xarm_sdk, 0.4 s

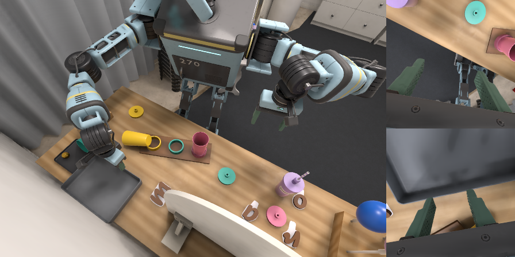R 602 -198 87, 0 0 -100, -26 -97 0, 50. L 388 300 292, 0 1 -100, 0 -100 -1, 80. Base. Camera 814 147 814, -53 -12 -84, -28 96 4
right.set_servo_cartesian([602.5, -198.4, 87.2, 179.8, 0.0, -15.2])
right.set_gripper_position(386)
left.set_servo_cartesian([388.3, 300.2, 291.9, -179.7, 0.1, 0.0])
left.set_gripper_position(616)
base.move(0.0, 0.0, 0.0)

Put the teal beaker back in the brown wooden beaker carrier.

right.set_servo_cartesian([615.7, -218.9, 80.7, 179.6, -0.5, -14.2])
left.set_servo_cartesian([388.3, 300.6, 291.6, -179.7, 0.2, 0.0])
base.move(0.1, 0.0, 0.0)
